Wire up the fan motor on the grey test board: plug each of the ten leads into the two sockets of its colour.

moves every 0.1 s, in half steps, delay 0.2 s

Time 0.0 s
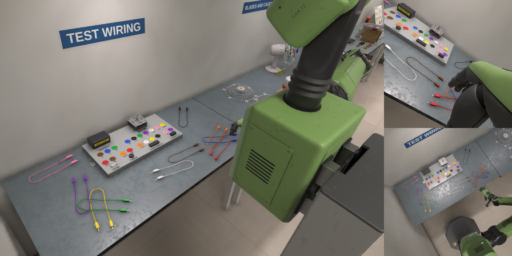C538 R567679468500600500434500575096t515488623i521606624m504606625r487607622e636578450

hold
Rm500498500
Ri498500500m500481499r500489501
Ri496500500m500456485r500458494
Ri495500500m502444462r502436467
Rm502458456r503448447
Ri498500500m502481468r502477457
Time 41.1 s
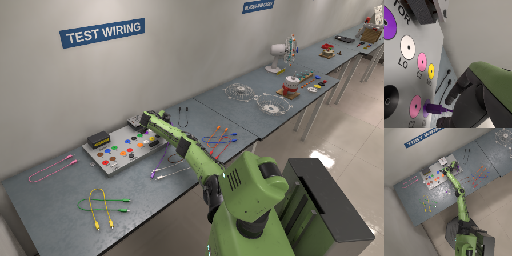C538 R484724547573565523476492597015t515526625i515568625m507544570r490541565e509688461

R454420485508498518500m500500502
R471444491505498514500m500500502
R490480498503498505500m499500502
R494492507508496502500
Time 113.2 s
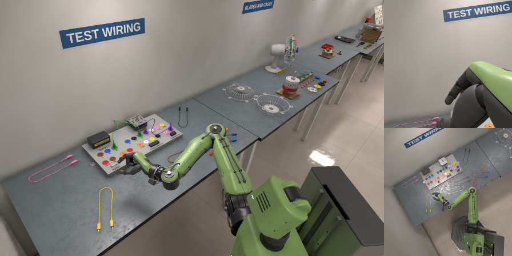C538 R442700436412548502471445578015t515526624i515568625m506544574r490540566e538677471

R500504500
hold
R500500500
R500492500e500494500
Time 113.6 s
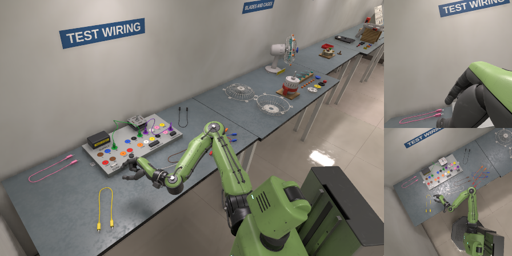C538 R445703433412548498471449581015t515526624i515568625m506544574r490540566e537675470

R500476500e500476500
R500460500e500464500
R500450498e505470503
R500444500e511488507
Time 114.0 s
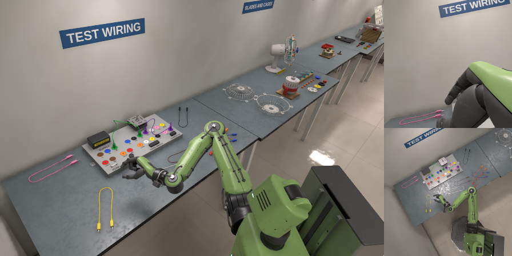C538 R445700433412548498471449581015t515526624i515568625m506544574r490540566e537673470

R500448500e505476503
R498452500e500456500
R499452498e498450500
R500456498e497444497
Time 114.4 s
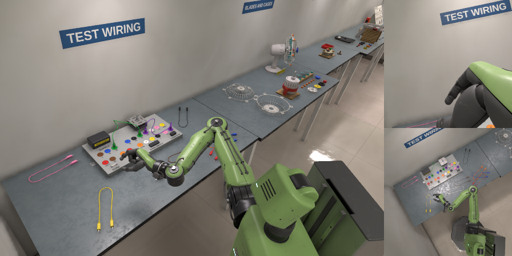C538 R445689434412547498471449581015t515526624i515568625m506544574r490540566e538669471

R500466498e488418491
R500482498e487436493
hold
R500502502
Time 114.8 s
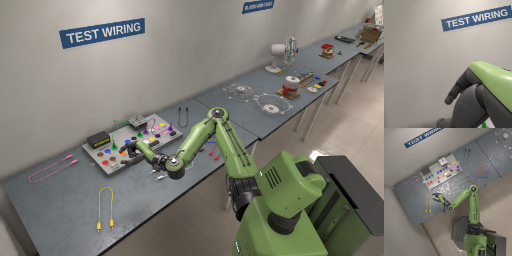C538 R445680433412547498471449581015t515526624i515568625m506544574r490540566e537654471

hold
hold
hold
B500500495
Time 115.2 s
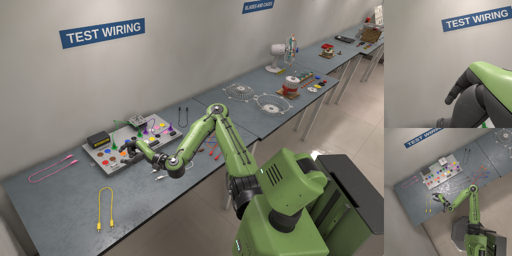C538 R445680434412548498471449581015t515526624i515568625m506544574r490540566e537652470

B501500482
B502500464
R501498502 B503500449
B503500440
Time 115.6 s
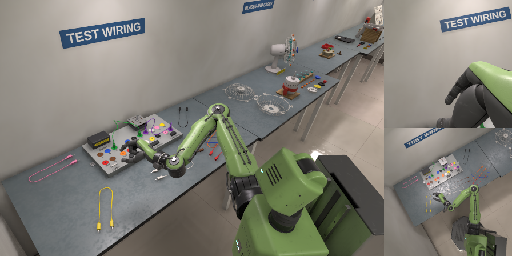C538 R446680436412548500473449582015t515526624i515568625m506544574r490540566e539652471

B503500436
B502500438
B502500445
B502500457
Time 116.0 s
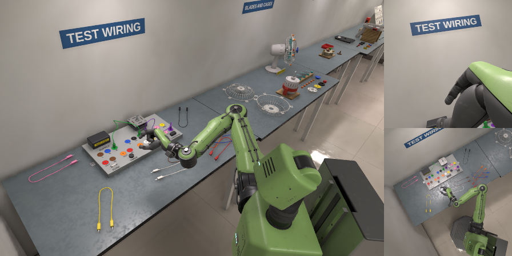C538 R462680459414548516487449585015t515526624i515568625m506544574r490540566e561654477

B501500473
B500500490
R499500498
hold
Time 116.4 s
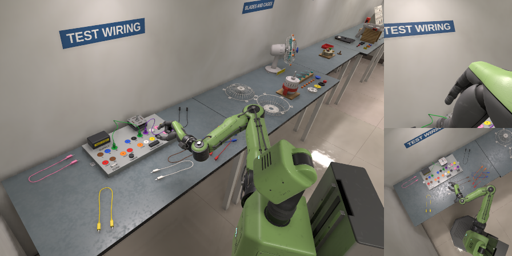C538 R477679473416548527499449586015t515526624i515568625m506544574r490540566e577654478

hold
hold
R502502500
R503514503499502498500
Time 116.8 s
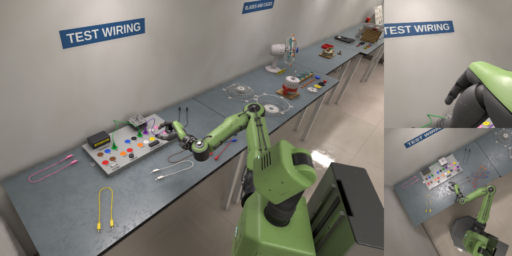C538 R477679473416548527499449586015t515526624i515568625m506544574r490540566e577653478

R508532508495504495500
R511556507492504490500
R514578503489502485500
R519592497486500480500
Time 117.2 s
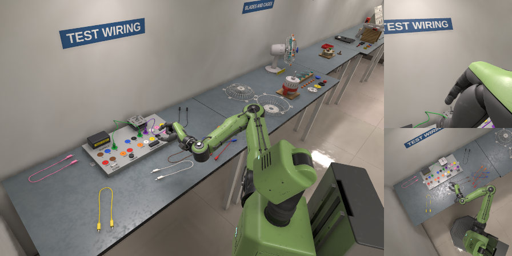C538 R478683474418550528499451587015t515526624i515568625m506544574r490540566e577655478

R527598492484502480500e508538502
R534596494486502480500e500518500
R537592491488504481500
R539582483488502483500e510530500
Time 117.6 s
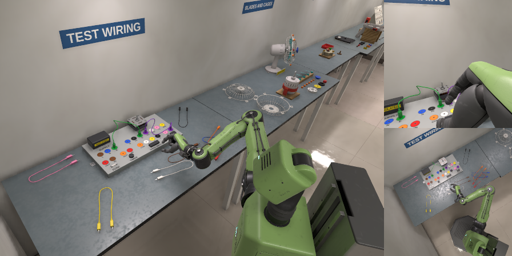C538 R483702474425563523495460591015t515526624i515568625m506544574r490540566e578661479

R532566477487498485500e521540499
R518548478488494491500e532550498
R502530482491492494500e537560493
R496516491495494497500e527548492
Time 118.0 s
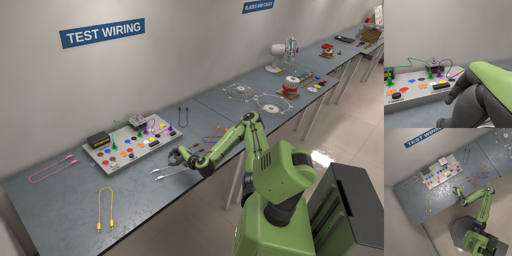C538 R491720470434574517491469595015t515526624i515568625m506544574r490540566e578665479

R499506498e509516496
hold
hold
R489506493496492501500
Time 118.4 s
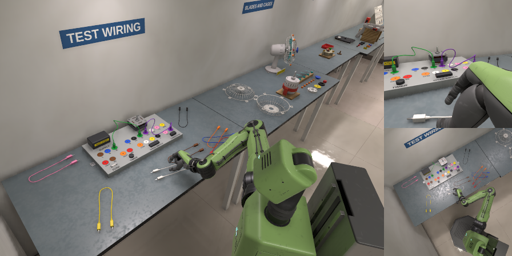C538 R491724468436576511486474596015t515526624i515568625m506544574r490540566e584674478

R477514486491484502500
R471522483487478501500
R469526482485476501500
R473526483486476499500
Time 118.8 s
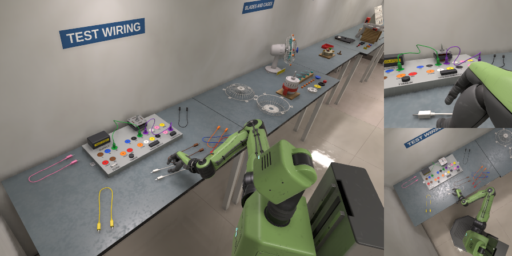C538 R489726466435576505481477595015t515526624i515568625m506544574r490540566e583674478

R479526486486478499500
R484524490486482499500
R487524495488486497500
R491522496490488498500
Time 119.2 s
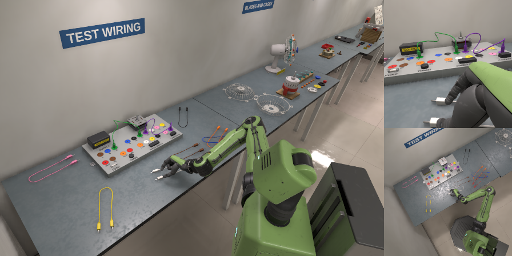C538 R483732462436576486464487592015t515526624i515568625m506544574r490540566e581669478

R494516499490490498500
R498510500492492498500
R498508500
R498506500498498500500
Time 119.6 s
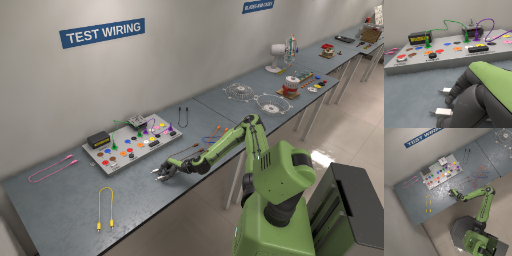C538 R481736460439575473455495589015t515526624i515568625m506544574r490540566e579667479

hold
hold
Rt499499501
Rt499502501i500496500
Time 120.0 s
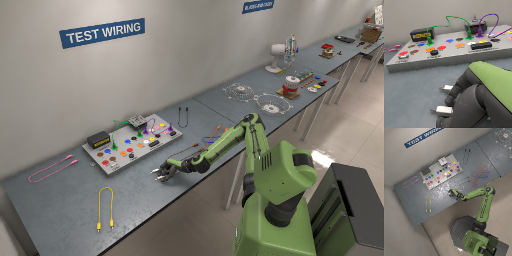C538 R480737460440575470453498588014t516527624i515568625m506544574r490540566e578666479

R502500500t499503500
Rt499504500i500496500
R501498502502502500500t498505500i500495500
hold
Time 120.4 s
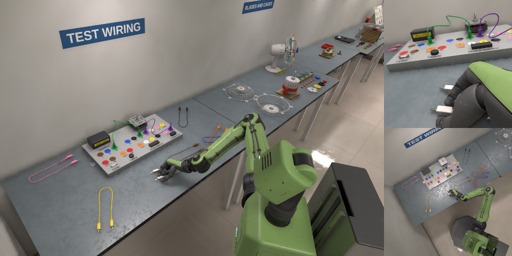C538 R481737460441575470453498588011t517528624i515565625m506544574r490540566e578666479

Rt498505500i500495500
Rt499506500i500495500
Rt499506499i500495500
Rt499506499
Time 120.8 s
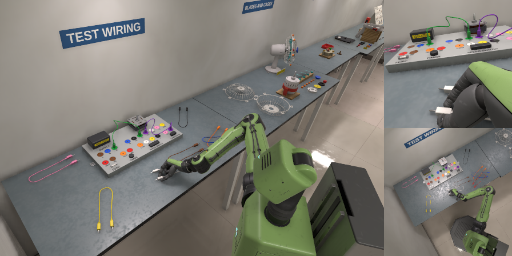C538 R481737460440575471454497588004t516533625i516560626m506544574r490540566e579666479

Rt500511496i502490496m500500499
Rt501518493i503482492m500500497r500500497
Rt501513495i503487495
Ri502488496m500500497
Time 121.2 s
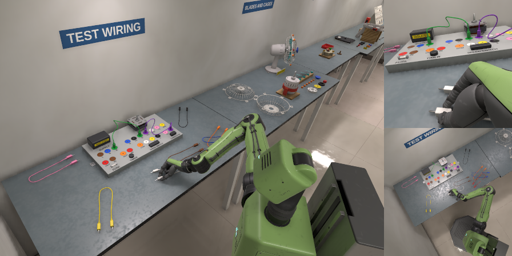C538 R481737460440575471454497589001t516535625i516557626m506544574r490540566e579667479

R498496500m500500497r500500497
R497484497505502503500m500500497
R493468496511504505500
R489446495517506508500m500500497r500501497
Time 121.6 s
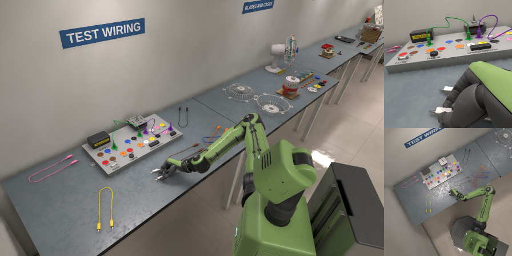C538 R480736460440575472454496589000t516536624i516557626m506544570r490540562e579666479

R485426492522506512500
R483408492525504516500t501514496i502486495m500500497r500501497
R481394493528504519500m500500497r500501498
R481388495528502519500t502516494i503484493
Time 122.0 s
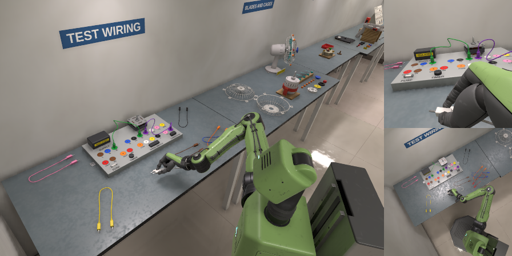C538 R478723460434573485458481589000t516536624i516557626m506544567r490541558e579665479

R478384499528500519500t502519493i503481492m500501497r500501499
R477382501528498521500t502522491i504479490r500501499
R479382503526496521500t503525490i505477489
R480384499526494519500t503527488i505475487
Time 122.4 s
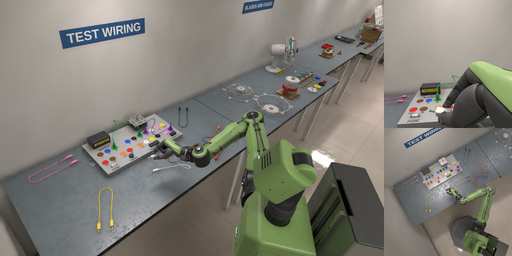C538 R473698459424565500463457582000t516535624i516557625m507545563r490542556e579663479

R481382493526492519500i505475488
R487382485526490519500
R493384480529486517500
R495386470531484516500
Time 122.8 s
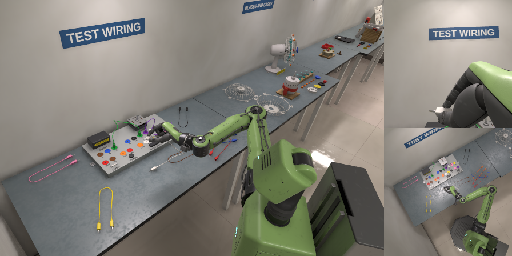C538 R468672459415552507467437570000t516536624i516556625m507545563r490543556e579656478

R499388463532482514500
R502396449537478509500
R507412440538476503500
R506446444533478498500
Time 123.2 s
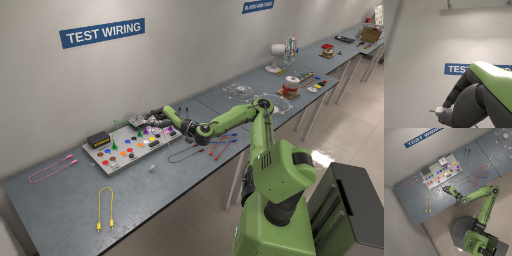C538 R467647452409542507466419548000t516536624i516557625m507545563r490543556e581644476

R502480449529478491500
R495516455525478483500t503523491i504477490
R489546460522480477500t503520493i504480492
R482576475520482470500t502518494i503482493
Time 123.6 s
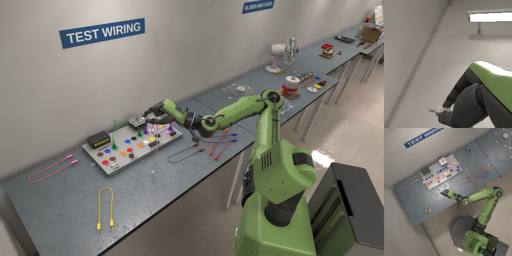C538 R468638440411545503457412520000t516536624i516557625m507545563r490543556e585632471

R475596492517486465500t501512496i501488495
R470602519514494466500t501513496i502487495
R469600544514502470500t502516494i503484493
R470592563514506477500t502519493i503481492
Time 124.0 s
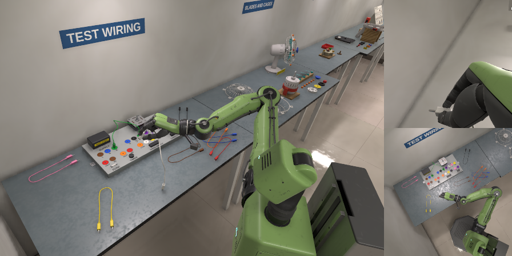C538 R464657436423564500436423502001t516536624i516557625m507545562r490543556e581627469

R473584574515510479500t502522491i504479490
R477574583517512482500t503525490i505477489
R480566590521512482500t503527488i505475487
R482558597523514483500i505475488
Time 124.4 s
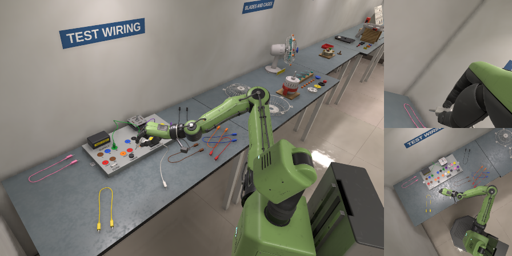C538 R459677451436576512423436498000t516536624i516556625m507545562r490543556e573630471

R486552599527514484500
R489544602529512482500
R490538607531512483500
R492534607533512481500
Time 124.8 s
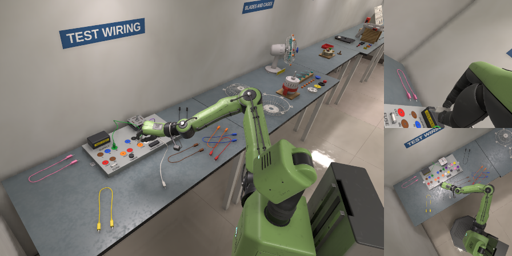C538 R456690473448579532416447494000t516536624i516557625m507545562r490543556e567632472

R492532607536510478500
R493536603537506474500
R495542596536502470500
R496550575532498469500
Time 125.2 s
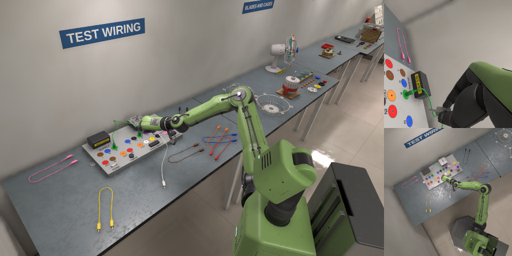C538 R455697498463575555408463489000t516536624i516557625m507545562r490543556e559631471

R498552551526496471500
R499546529518494478500
R501538515511494482500t502523491i504477490
R500522506t502520492i504480491
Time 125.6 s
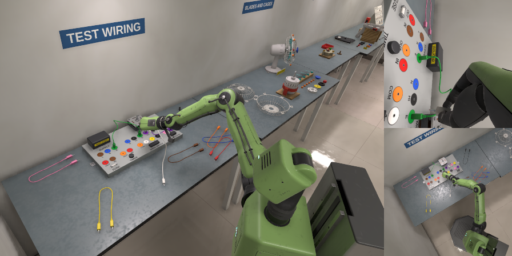C538 R455707514478567570403487481000t516536624i516557625m507545562r490543556e546632469

R500506502502500499500t501512496i502487495r500501499
Rt501511496i502488495
R500500498500500500500
hold
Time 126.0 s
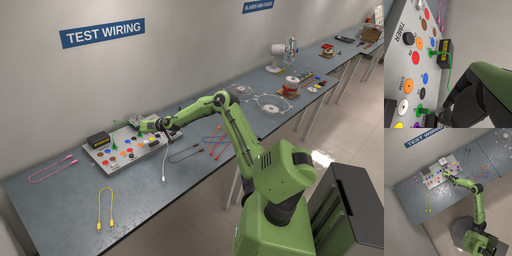C538 R455711515481566573402494479001t516535624i516557625m507545562r489543555e542633468

hold
hold
hold
hold
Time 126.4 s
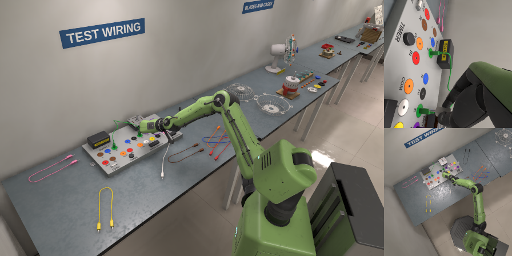C538 R455711515481566572402494479001t516535624i517557625m507545562r489544555e542633468

hold
R500508500e502510500
R500524500e502526500
R500540500e498538500
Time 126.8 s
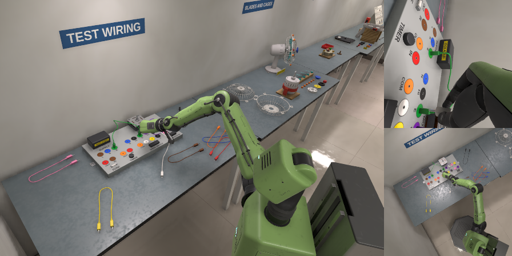C538 R455711515481566572402494479001t516535624i517557625m507545562r489544555e542633468

R498544500e498542500
R498536500e500538500
R500518500e502522500
hold
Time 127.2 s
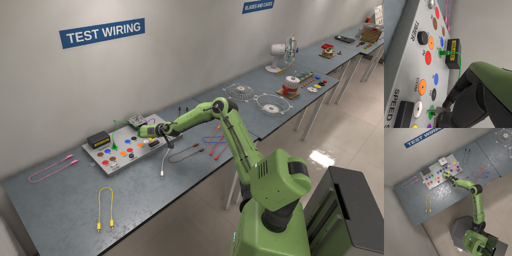C538 R455720515481566572402494479001t516535624i517557625m507545562r489544555e541641468

hold
hold
hold
R500508502500502500500
R498512501500504500500
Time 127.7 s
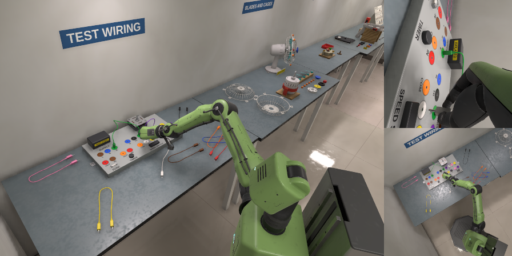C538 R455721515480566572402494479001t516535624i517557625m507545562r489544555e542643468

R498512501
R500510500500502500500
R500508500500502500500
R498508500500502500500
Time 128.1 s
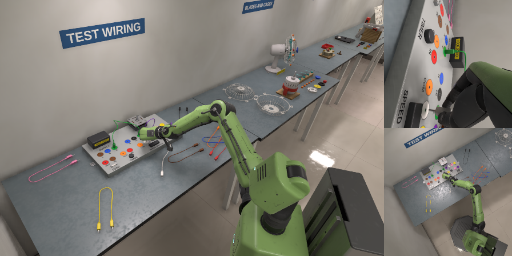C538 R455723515482566573402494481001t516535624i517557625m507545562r489544555e540644467

R498508500500502500500
R500506500500502500500
R502506500
R502506499500502500500
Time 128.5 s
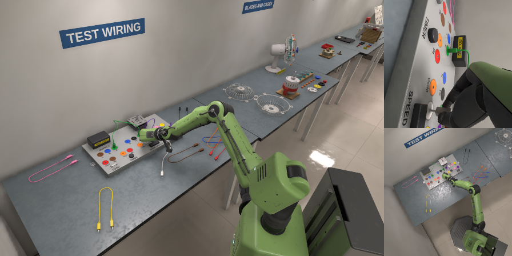C538 R455725515484566573402494483001t516535624i517557625m507545562r489544555e538644467

Rt502514496i502487496r500499501
R500504500t502517494i502484494
Rt503519493i503481492
Rt503521492i504478490
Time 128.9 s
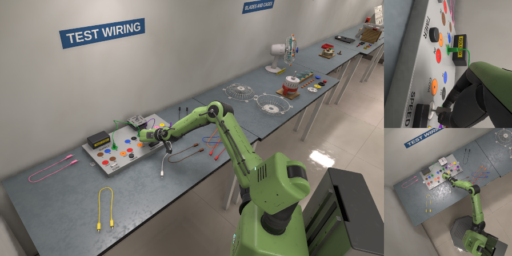C538 R455726515484566573401494484001t516535624i517557625m507545562r490544555e537645466

Rt503525490i504475488
R500504498500498498500t503526489i504474487
R501504496502498499500t504526489
R501508496503498497500
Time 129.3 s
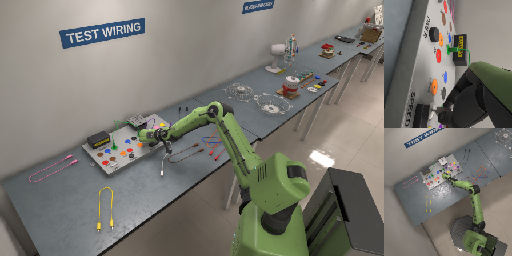C538 R455726515484566573401494484000t516536624i516557625m507545562r490543556e537645466

R502512499
R502516500500502498500
R504520501
R503522503499502498500
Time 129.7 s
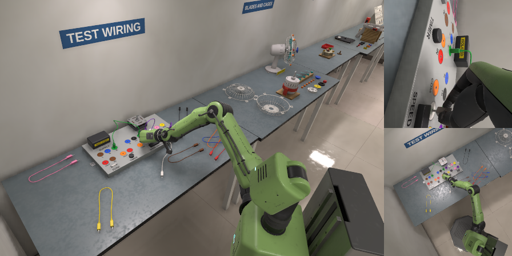C538 R455726515484565575402496483000t516536624i516557625m507545562r490543556e537645466

R504524501499502498500
R504524501498502500500
R505522503496502499500
R508522502
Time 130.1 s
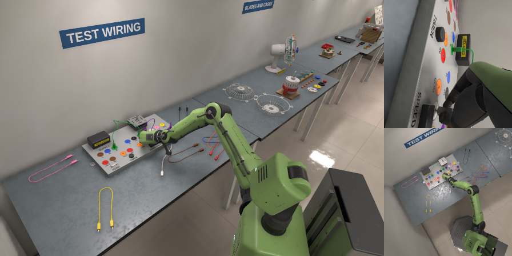C538 R455728515486564576401496485000t515537624i516557625m507545562r490543556e535646466

R506522500
hold
R502520499t508524490
hold
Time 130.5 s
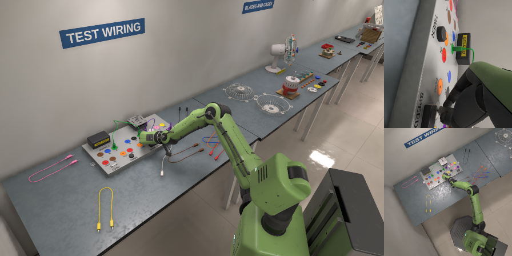C538 R455728515486564576401495486000t513538623i516558625m507545562r490543556e535646466

hold
R502510500499500498500t507518493i504479491
R500502500500500500500t502506498i501493498
R500502500t500499500i500501500
